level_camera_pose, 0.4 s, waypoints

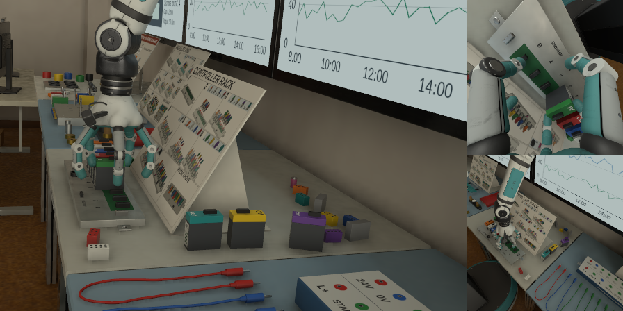R -209 308 1064, 0 100 2, -33 -2 94, 115, tips 0 -63 147, 60 -20 147, 33 57 146, -34 57 146, -60 -19 146. Base. Camera 1160, 2 24 97, 100 -9 0
R448577516500600502467498594115t500500500i500500500m500500500r500500500l500500500 B500500500

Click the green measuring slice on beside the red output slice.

R448577515500600503467497594101t500491500i509497500m476498498r528493497l491497500
